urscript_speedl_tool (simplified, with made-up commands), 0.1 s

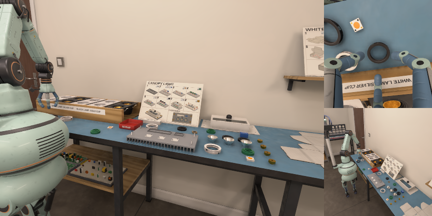R -750 258 1107, 0 100 0, -53 0 85, 63, tips 0 -40 146, 34 20 147, -34 20 147. Base. Camera 1150, 1 22 98, 100 -3 0

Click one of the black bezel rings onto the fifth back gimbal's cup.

speedl(in_tool([0.007, -0.004, 0.071, 0.02, 0.02, 0.01]), a=5)
rq_move(141)
set_thumb([0.000, 0.000, 0.000])
set_index([0.000, 0.000, 0.000])
set_middle([0.000, 0.000, 0.000])
set_base([0.000, 0.000, 0.00])
